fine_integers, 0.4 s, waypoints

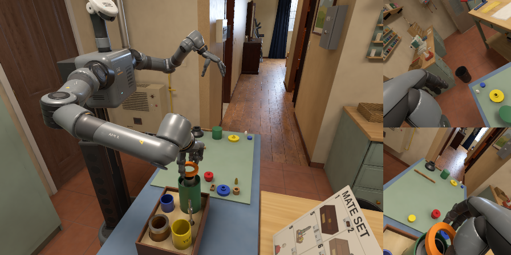R 501 -457 228, -3 1 -100, 34 94 0, 59, tips 17 6 123, 27 81 124, 6 81 125, -13 42 57. L 566 214 377, 0 0 -100, -100 0 0, 96, tips 17 13 122, 29 -106 123, 6 -107 125, -18 -107 121. Base. Camera 589 -1009 663, -12 88 -46, 99 11 -4
50141,-45675,22819,-5435,-30646,-51,5884,1685,564,12348,2667,8099,12422,560,8098,12459,-1346,4194,5705,56624,21443,37670,22211,-22210,5,9600,1695,1267,12195,2906,-10599,12348,560,-10691,12459,-1799,-10702,12099,0,0,0

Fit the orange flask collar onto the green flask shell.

50155,-46046,21970,-5423,-30640,28,4423,1762,2158,12253,2571,7356,12367,560,7251,12247,-1323,4115,5750,56670,21509,37635,22212,-22209,-1,9600,1695,1267,12195,2906,-10599,12348,560,-10691,12459,-1799,-10702,12099,1,-3,1
